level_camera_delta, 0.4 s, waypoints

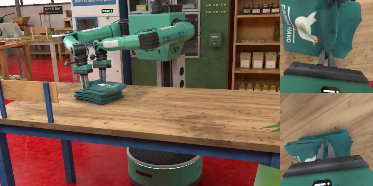R -329 437 1663, 9 100 -4, -80 9 60, 10. L -245 438 1780, 0 99 -15, -79 9 60, 11. Base. Camera 532, -1 29 96, 100 5 0

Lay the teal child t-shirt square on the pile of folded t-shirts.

R490512508501500503495 L490511509502500502494 B500500500
